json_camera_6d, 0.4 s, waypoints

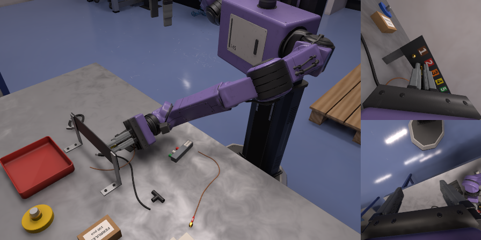R -69 -363 994, 1 78 63, 49 54 -68, 94. L -191 77 774, -73 43 -53, -44 -89 -13, 8. Base. Camera 623, -1 -78 -63
{"right": {"position": [-0.069, -0.363, 0.994], "rotation": [0.870, -0.315, 0.380, 0.493, 0.544, -0.679], "gripper": 0.094}, "left": {"position": [-0.191, 0.077, 0.774], "rotation": [0.527, -0.139, -0.838, -0.437, -0.891, -0.127], "gripper": 0.008}, "base": [0.000, 0.000, 0.000]}

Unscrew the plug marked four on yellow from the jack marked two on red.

{"right": {"position": [-0.068, -0.363, 0.994], "rotation": [0.870, -0.314, 0.380, 0.493, 0.544, -0.679], "gripper": 0.094}, "left": {"position": [-0.189, 0.076, 0.776], "rotation": [0.685, 0.454, -0.570, -0.009, -0.777, -0.629], "gripper": 0.000}, "base": [0.000, 0.000, 0.000]}
